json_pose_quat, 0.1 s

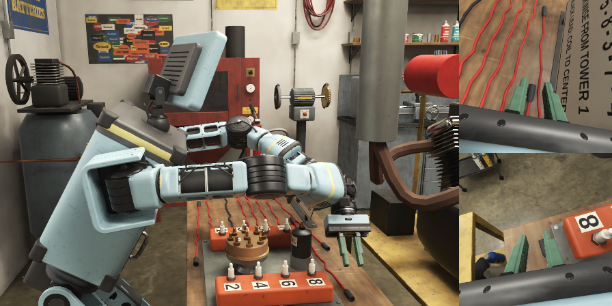R 631 -300 900, -6 -71 -70, -100 7 1, 25. L 598 198 896, -4 70 -71, 100 5 0, 25. Base. Camera 230 -1249 1407, 9 97 -22, 100 -9 -1
{"right": {"position": [0.631, -0.300, 0.900], "rotation": [0.285, 0.631, -0.673, 0.260], "gripper": 0.025}, "left": {"position": [0.598, 0.198, 0.896], "rotation": [0.276, -0.638, -0.669, -0.262], "gripper": 0.025}, "base": [0.000, 0.000, 0.000]}

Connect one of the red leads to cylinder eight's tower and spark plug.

{"right": {"position": [0.625, -0.275, 0.869], "rotation": [0.284, 0.631, -0.674, 0.259]}, "left": {"position": [0.600, 0.172, 0.869], "rotation": [0.276, -0.638, -0.670, -0.261]}}
